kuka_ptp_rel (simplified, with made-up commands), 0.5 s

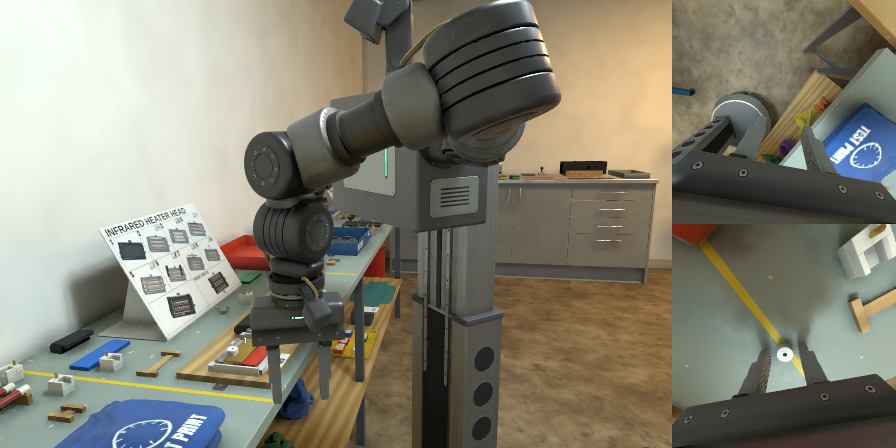R joints 90 135 -134 124 -52 -23 -47, 9 -548 17, 0 0 -100, -89 -47 0, 38. L joints 104 52 -119 118 -70 0 44, 443 357 146, 0 0 -100, 94 -34 0, 48. Torso joints 838. Base. Camera 641 867 461, -44 -88 -18, -89 45 -2

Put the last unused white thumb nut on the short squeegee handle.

R: PTP_REL {A1 -0.11, A2 0.10, A3 0.03, A4 0.06, A5 0.06, A6 0.00, A7 -0.11}
R: GRIP(12.2)
L: PTP_REL {A1 -0.02, A2 0.05, A3 -0.01, A4 -0.06, A5 0.03, A6 0.01, A7 -0.10}
